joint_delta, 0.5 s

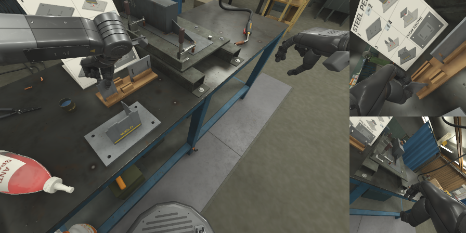R joints 46 85 -10 120 71 -64 17, 502 -408 194, 32 -13 -94, 93 24 28, 36, tips 15 21 124, 24 72 125, 6 72 125, -10 40 66, -21 39 59. L joints 121 20 -113 85 -106 94 -85, 596 160 87, -16 21 -97, -79 -61 0, 0, tips 15 -37 124, 23 -52 125, 6 -51 125, -9 -40 60, -21 -40 54. Torso joints 137. Base. Head -8 42. Camera 178 -22 453, 56 -10 -82, -14 -99 2

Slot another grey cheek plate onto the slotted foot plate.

R498503500501501503500501t500501500i500500500m500499499r500500500l500500500 L526506513504514515472500t501487496i499506498m500507496r499500497l500499498 B500500500
